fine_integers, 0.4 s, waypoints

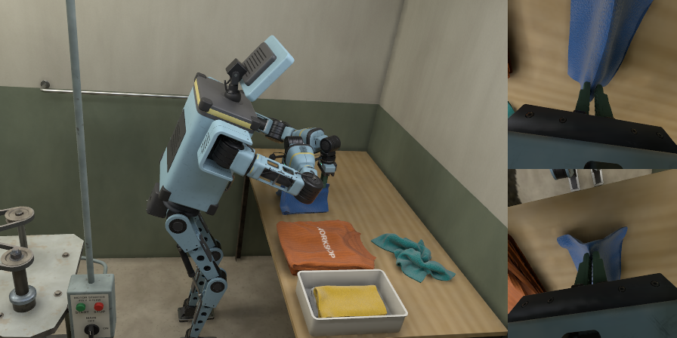R 367 -1 913, 0 0 -100, -4 100 0, 4. L 540 2 915, 2 -1 -100, 0 100 -1, 10. Base. Camera -202 -1791 1981, 19 86 -47, 98 -16 11
36664,-84,91350,-551,31369,-23,441,54011,248,91488,-15,31262,-206,1008,0,0,0

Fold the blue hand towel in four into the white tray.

36562,53,97565,-551,31395,-41,251,54040,135,97603,-10,31287,-173,504,-13,3,2
